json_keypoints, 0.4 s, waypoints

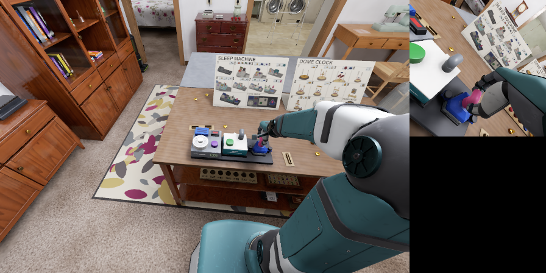R 503 -31 93, 1 -10 -99, 100 5 0, 28, tips 15 25 124, 24 69 125, 7 68 125. Base. Head 7 50. Camera 16 182 653, 64 8 -76, 12 -99 0
{"arm": {"points": [502.6, -18.5, 212.2, 479.3, -32.1, 92.8, 527.6, -29.9, 92.9], "thumb": [15.3, 25.1, 124.2], "index": [24.2, 68.7, 125.5], "middle": [6.7, 68.3, 125.4]}, "base": [0.0, 0.0, 0.000], "head": [0.118, 0.865]}

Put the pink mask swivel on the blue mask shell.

{"arm": {"points": [501.6, -18.6, 205.5, 485.5, -31.9, 86.2, 518.9, -30.4, 86.2], "thumb": [19.2, 60.9, 109.5], "index": [21.8, 49.7, 119.4], "middle": [5.6, 49.3, 117.9]}, "head": [0.120, 0.865]}
